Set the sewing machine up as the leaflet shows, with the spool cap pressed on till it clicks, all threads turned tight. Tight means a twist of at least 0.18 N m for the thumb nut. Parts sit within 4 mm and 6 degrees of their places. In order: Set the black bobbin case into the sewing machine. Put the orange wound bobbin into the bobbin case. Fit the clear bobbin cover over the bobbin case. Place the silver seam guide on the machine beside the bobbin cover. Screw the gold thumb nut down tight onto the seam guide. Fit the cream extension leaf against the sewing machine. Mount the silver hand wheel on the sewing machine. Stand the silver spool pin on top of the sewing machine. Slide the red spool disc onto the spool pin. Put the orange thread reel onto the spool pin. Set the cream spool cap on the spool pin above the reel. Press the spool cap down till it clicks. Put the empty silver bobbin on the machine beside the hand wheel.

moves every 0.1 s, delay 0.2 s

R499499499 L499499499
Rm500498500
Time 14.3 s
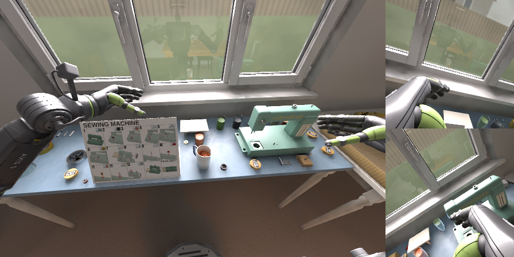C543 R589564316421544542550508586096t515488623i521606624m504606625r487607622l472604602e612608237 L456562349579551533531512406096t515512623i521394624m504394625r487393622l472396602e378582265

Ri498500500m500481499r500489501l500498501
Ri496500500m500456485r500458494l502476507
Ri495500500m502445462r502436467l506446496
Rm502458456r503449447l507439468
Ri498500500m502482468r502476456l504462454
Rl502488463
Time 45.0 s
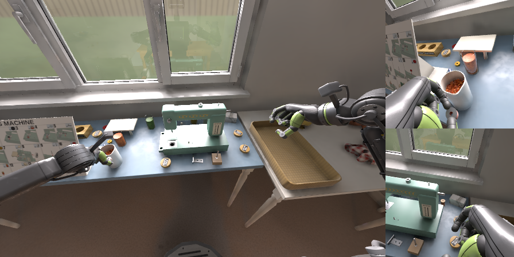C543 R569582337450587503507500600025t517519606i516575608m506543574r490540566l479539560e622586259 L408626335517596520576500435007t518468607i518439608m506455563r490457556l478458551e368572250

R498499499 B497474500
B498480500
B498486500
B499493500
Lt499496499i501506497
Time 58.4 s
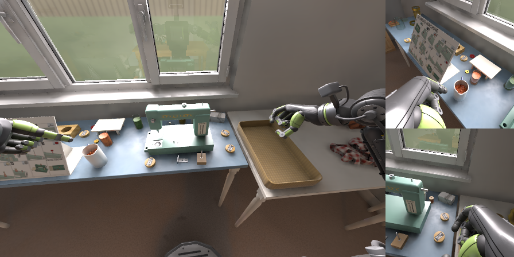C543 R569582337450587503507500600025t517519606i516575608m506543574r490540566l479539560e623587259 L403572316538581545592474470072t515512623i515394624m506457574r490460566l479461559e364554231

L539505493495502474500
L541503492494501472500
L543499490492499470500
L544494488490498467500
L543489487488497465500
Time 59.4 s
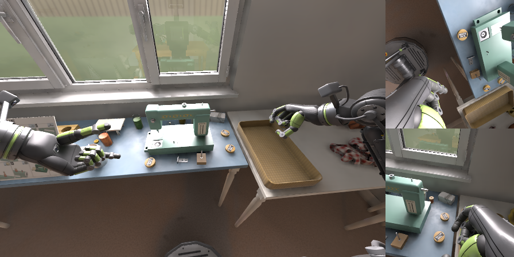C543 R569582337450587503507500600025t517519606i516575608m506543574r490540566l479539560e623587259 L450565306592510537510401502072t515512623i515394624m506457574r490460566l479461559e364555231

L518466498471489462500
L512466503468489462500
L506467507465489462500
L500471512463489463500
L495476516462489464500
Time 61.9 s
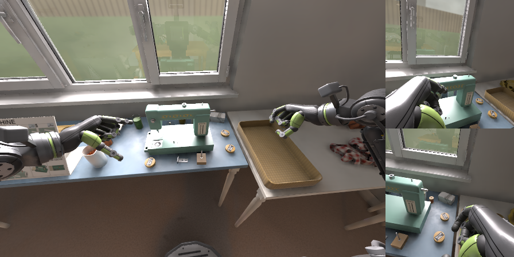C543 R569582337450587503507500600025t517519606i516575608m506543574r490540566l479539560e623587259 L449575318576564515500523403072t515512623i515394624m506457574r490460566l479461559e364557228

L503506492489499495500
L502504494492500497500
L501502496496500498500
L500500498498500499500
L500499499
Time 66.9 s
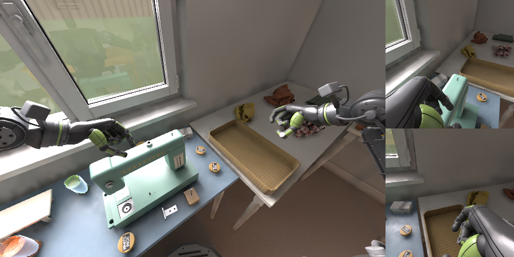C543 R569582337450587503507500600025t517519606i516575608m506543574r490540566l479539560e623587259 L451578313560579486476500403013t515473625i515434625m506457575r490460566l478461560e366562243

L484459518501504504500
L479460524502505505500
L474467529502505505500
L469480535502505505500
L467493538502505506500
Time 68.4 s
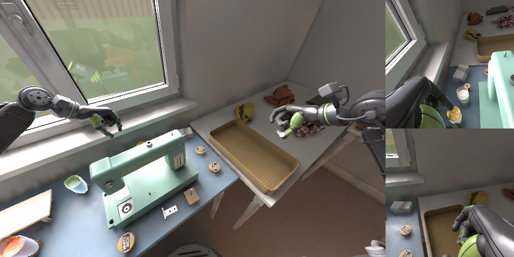C543 R569582337450587503507500600025t517519606i516575608m506543574r490540566l479539560e623587259 L423596347533593484452502412013t515473625i515434625m506457575r490460566l478461560e374570264

L495560506503505505500
L495557505503504505500
L496554505503504505500
L496548505503504504500
L497538503502503503500
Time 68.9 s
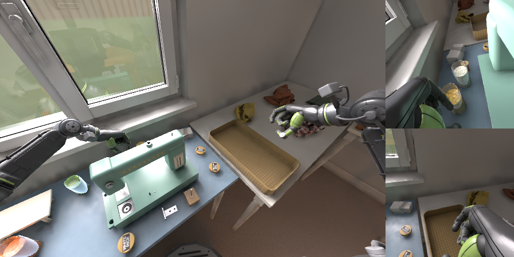C543 R569582337450587503507500600025t517519606i516575608m506543574r490540566l479539560e623587258 L420630350523596486444501417013t515473625i515434625m506457575r490460566l478461560e378581264

L498525502502502502500
L499512501
hold
hold
hold
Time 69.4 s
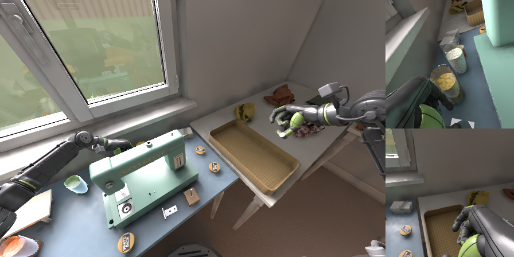C543 R569582337450587503507500600025t517519606i516575608m506543574r490540566l479539560e623587258 L419645352519598488440502420013t515473625i515434625m506457575r490460566l478461560e382589266

hold
hold
L499498499
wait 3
L497507496
L493515494499499501500
L492519495
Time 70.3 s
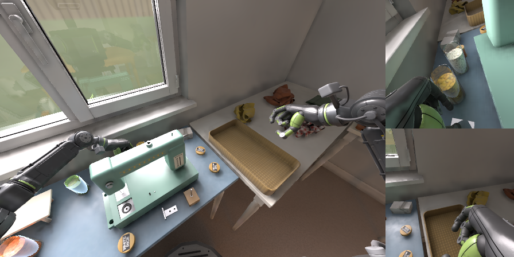C543 R569582337450587503507500600025t517519606i516575608m506543574r490540566l479539560e623587258 L418645352518598488440502420013t515473625i515434625m506457575r490460566l478461560e382589266

L493518497
L495517499
L496514501e504503505
L498508501
hold
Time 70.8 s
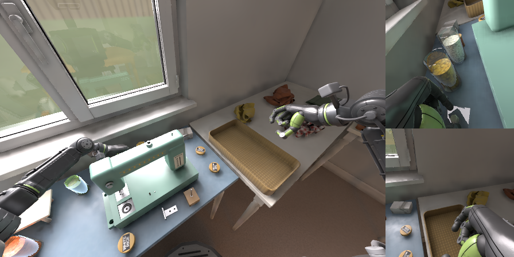C543 R569582337450587503507500600025t517519606i516575608m506543574r490540566l479539560e623587258 L415654351518598487441500419013t515473625i515434625m506457575r490460566l478461560e384592266

hold
hold
Lt499494499i500504500
L500501500t499494500
Li500504500
Lt499495500i500505500
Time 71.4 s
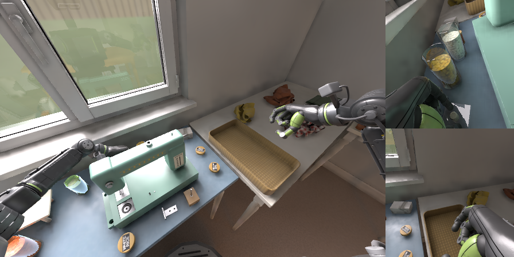C543 R569582337450587503507500600025t517519606i516575608m506543574r490540566l479539560e623587259 L414656351518598487441500419012t516473625i515435625m506457575r490460566l478461560e384592267

Lt499495500
Lt500495500i501505500
Lt499498499i500502500
Lt500494498i501505498m500500499r500500499l501500499
Lt500490497i501509497m500500497r500500497l501500497
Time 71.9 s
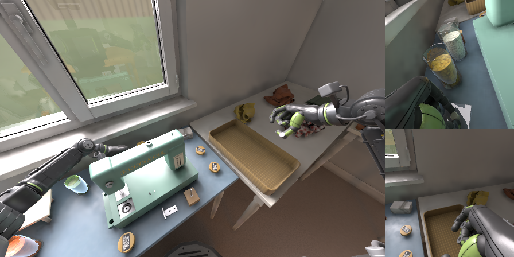C543 R569582337450587503507500600025t517519606i516575608m506543574r490540566l479539560e623587259 L414656352518598487441500419003t516467625i516441626m506457575r490460566l478461560e384592267

Lt500489497i501510497
Lt500489497m500500497r500500497l501500497
Lm500500497r500500497l501500497
Lm500500497
Lm500500497r500500497l500500498
L500500498m500500497r499500497l500500498
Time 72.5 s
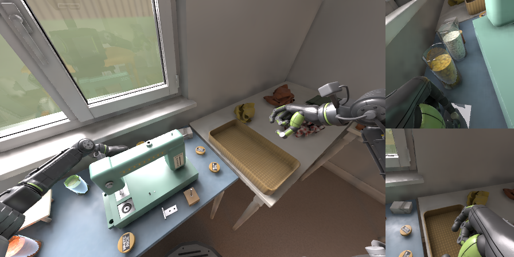C543 R569582337450587503507500600025t517519606i516575608m506543574r490540566l479539560e623587259 L414656352518598487441500419002t516466625i516442626m506456571r491460562l480461556e384592267

L502494497
L504486496i502509497m500500497r500499497l500499498
L506480498t501492498i501507498m500500497r500499498
L507477499500499500500t501495499i501504499m500499498
L508468500500497500500m500499500r500499501l500499501
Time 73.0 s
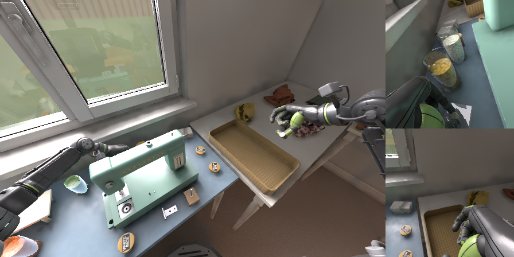C543 R569582337450587503507500600025t517519606i516575608m506543574r490540566l479539560e623587258 L416652351518598487441500419002t515466625i516442626m506456566r490459558l479461553e383591266

L507457501500495499500m500500502
L503446500500493499500r500499502
L501439499500491500500
L500435499500489500500t501494498i500505498m500500501l500500501e488472496
L500435499500489500500t501493498i501506498
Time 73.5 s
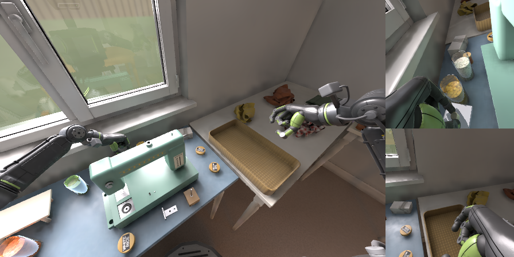C543 R569582337450587503507500600025t517519606i516575608m506543574r490540566l479539560e623587258 L419630351519598489449501414003t515467625i516442626m507456567r490458559l479459553e378584264

L500436499500489500500t501492497i501507497m500500499r500500499l501500500
L501437498499489499500t501491497i501508497m500500498r500500498l500500499
L501437498499489499500i501509497m500500497l500499498
L503440496500489500500t501490497i501510497r499499498
L509447491500490500500m500499498r499499498l500499498
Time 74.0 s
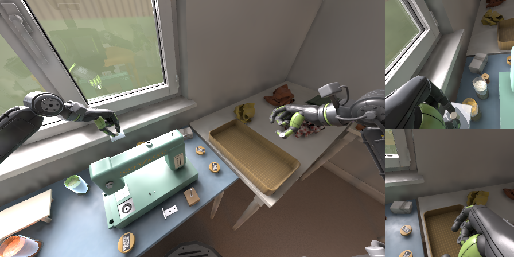C543 R569582337450587503507500600025t517519606i516575608m506543574r490540566l479539560e623587259 L419596351521598493468500405002t516466624i516442625m507456566r490458558l479459553e374570263

L515455486500490500500t501491498i501509497m500499498
L522465480500489500500t502490497i502510496
L529474474500489500500i502510497e499486500
L537484468500489500500t501489497
L543492462500489499500
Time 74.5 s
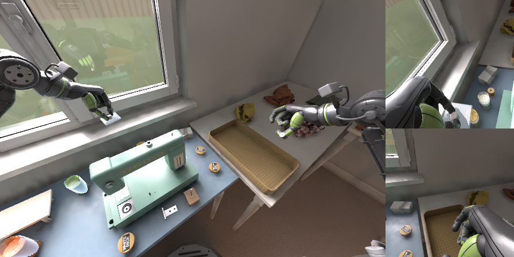C543 R569582337450587503507500600025t517519606i516575608m506543574r490540566l479539560e623587258 L427571344522598498488501401003t516466624i516442625m507455563r490457556l478458551e374561266

L546498459499489499500
L548499459499489499500
L549499458499489500500
L548500458499490500500e525474532
L547501460499490499500e529457528
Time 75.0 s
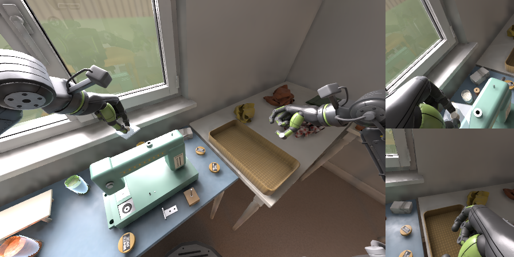C543 R569582337450587503507500600025t517519606i516575608m506543574r490540566l479539560e623587259 L451569323522598503509501400003t516466624i516442626m507455563r490457556l478458551e377556271

L544504462499489499500e534447525
L537510468499489499500e539450521
L528519475499489500500e538461518
L518529485499489500500e534474515
L510538494500488499500e529485514
